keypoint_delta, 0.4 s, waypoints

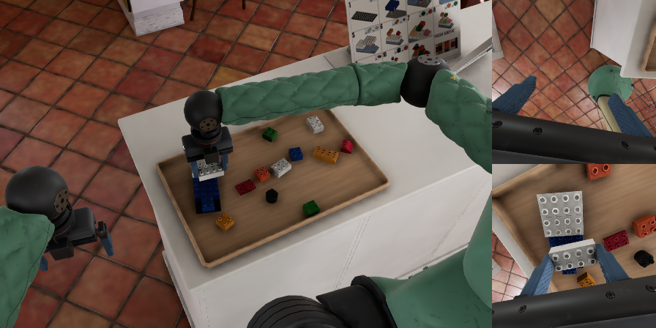R -82 943 694, 0 100 -1, 95 0 30, 62. L -309 803 387, 0 100 0, 97 0 26, 110. Base. Camera 1033, 1 80 60, 100 -1 0

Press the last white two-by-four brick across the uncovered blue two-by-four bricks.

R485502500506500516492500489 L500500500500500500500500500 B500500500
